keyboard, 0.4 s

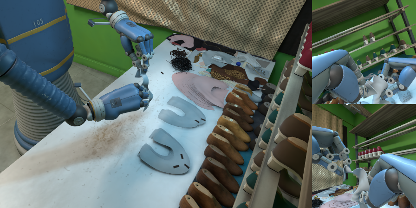R 19 716 749, 51 54 67, 78 -61 -10, 0, tips 26 61 198, 31 83 200, 11 72 101, -18 69 90. L 2 636 830, 29 85 -44, -72 50 49, 0, tips 26 -71 195, 29 -97 198, 11 -72 101, -19 -68 90. Camera 916, 8 72 69, 99 -11 0

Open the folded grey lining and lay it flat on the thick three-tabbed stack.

R> d27 r23 s11 k5 l13 L> w1 k3 e1 l1
